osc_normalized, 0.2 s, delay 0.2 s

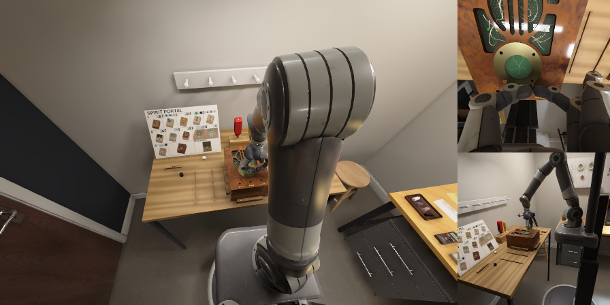R 429 -21 167, -13 -5 -99, 6 -100 4, 1, tips 0 -15 158, 30 106 171, 0 9 161, -30 100 174. Base. Head -5 50. Camera 16 150 822, 63 -6 -77, -9 -100 0

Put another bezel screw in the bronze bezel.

[0.000, 0.002, -0.001, 0.000, 0.000, 0.000, 1.00, 0.000, 0.000, 0.000, 0.000, 0.000, 0.000, 0.000, 0.000, 0.000, 0.000, 0.000, 0.000, 0.000, 0.000, 0.000, 0.000, 0.000]
